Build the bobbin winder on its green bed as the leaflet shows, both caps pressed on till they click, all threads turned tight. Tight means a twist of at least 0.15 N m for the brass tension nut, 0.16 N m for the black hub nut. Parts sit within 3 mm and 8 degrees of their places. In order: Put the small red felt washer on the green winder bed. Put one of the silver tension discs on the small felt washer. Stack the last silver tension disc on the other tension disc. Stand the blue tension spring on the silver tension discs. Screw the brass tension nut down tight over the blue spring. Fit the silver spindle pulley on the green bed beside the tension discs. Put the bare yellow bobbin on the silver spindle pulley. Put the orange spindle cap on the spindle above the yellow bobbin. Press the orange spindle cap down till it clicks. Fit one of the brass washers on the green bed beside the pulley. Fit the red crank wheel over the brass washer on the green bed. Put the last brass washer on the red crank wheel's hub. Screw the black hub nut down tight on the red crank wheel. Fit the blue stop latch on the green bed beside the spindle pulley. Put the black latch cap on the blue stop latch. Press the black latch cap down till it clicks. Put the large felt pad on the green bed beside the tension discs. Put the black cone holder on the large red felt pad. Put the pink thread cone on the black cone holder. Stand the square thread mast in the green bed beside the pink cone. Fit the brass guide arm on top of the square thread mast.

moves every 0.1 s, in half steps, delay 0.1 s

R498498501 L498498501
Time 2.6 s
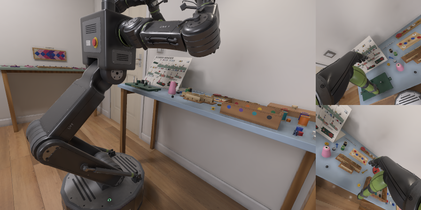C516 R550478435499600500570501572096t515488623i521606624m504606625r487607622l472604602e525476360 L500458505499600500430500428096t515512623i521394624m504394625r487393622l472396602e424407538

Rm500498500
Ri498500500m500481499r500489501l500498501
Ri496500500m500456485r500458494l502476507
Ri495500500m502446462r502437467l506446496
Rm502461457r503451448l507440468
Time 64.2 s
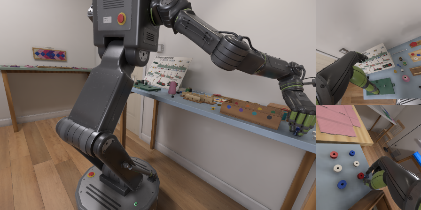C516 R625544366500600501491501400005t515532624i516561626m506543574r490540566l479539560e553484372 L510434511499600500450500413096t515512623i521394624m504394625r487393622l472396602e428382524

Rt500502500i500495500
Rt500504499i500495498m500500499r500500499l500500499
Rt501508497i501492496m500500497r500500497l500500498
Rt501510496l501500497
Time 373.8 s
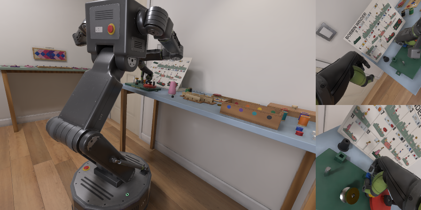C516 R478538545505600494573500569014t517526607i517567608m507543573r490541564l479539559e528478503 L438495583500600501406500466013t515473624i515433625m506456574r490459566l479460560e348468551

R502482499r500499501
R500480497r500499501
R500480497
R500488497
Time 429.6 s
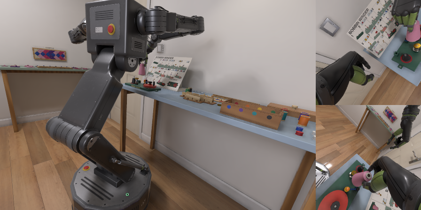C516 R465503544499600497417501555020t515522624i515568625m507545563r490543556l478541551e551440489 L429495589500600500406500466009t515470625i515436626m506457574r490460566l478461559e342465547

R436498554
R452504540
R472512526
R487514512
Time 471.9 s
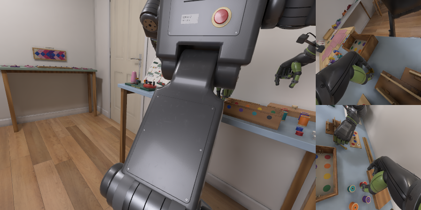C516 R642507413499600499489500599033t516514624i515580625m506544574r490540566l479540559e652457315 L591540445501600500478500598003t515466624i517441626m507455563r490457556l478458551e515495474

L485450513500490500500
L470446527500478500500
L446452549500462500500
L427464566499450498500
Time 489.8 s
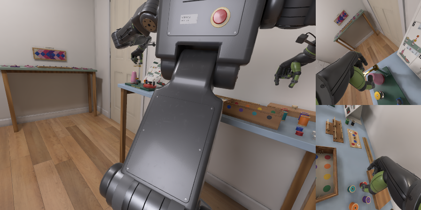C516 R642507414499600499489501599033t516514624i515580625m506544574r490540566l479540559e651458315 L457504561500600501571501429025t516480608i516425609m506456574r490460566l478461560e443470474

L431440463
L433452465
L445464468
L461484477
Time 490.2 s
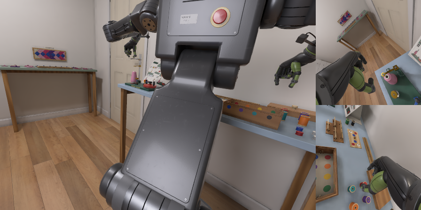C516 R642507414500600499489501599033t516514624i515580625m506544574r490540566l479540559e651458315 L444492554500600501571501429032t516486608i515420609m506456574r490460566l478461560e433462466

L474500484
L487506492
L498504497
hold
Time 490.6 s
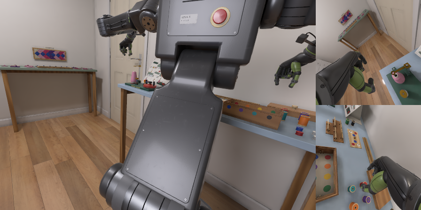C516 R642507414500600499489501599033t516514624i515580625m506544574r490540566l479540559e651458314 L438491550500600501571501429032t516486608i515420609m506456574r490460566l478461560e428458462

hold
hold
hold
hold
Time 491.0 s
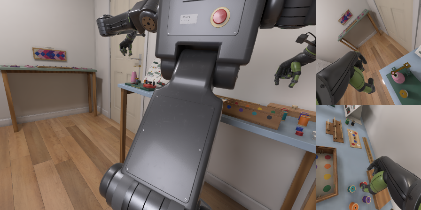C516 R642507414500600499489501599033t516514624i515580625m506544574r490540566l479540559e651457315 L438491550500600501571501429032t516486608i515420609m506456574r490460566l478461560e428458462

hold
hold
hold
hold
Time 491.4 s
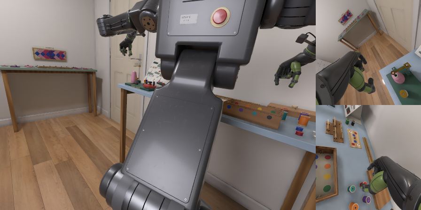C516 R642507414500600499489501599033t516514624i515580625m506544574r490540566l479540559e651457315 L438491550500600501571501429032t516486608i515420609m506456574r490460566l478461560e428458462

done
